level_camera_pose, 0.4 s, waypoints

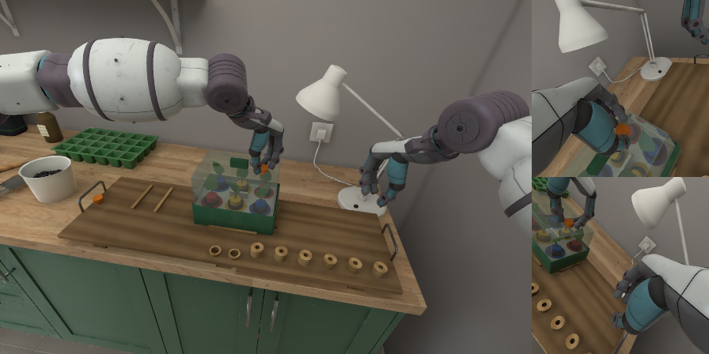R 285 345 468, 0 100 -1, -22 1 98, 25, tips 21 35 153, 34 81 155, 9 81 155. L 22 358 584, 0 100 0, -61 0 -79, 24, tips 21 -35 154, 34 -79 155, 9 -80 155. Base. Camera 1488, 4 56 82, 100 -8 0
R571586367500600499478501598025t500500500i500500500m500500500 L505590396500600500439500421024t500500500i500500500m500500500 B500500500

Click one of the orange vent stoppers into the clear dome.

Ri500501500 L505589396500600500439500421004t500494499i499505499m500504499
